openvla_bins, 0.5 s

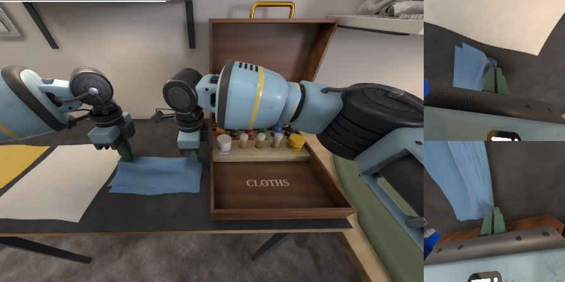R -53 48 430, 0 73 69, -1 -69 73, 2. L -255 47 431, 1 79 61, -2 -61 79, 3. Base. Head 0 43. Camera 363, 0 -73 -68

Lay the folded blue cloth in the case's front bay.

128 127 127 128 128 128 0 128 128 127 128 128 128 12 128 128 128 128 128
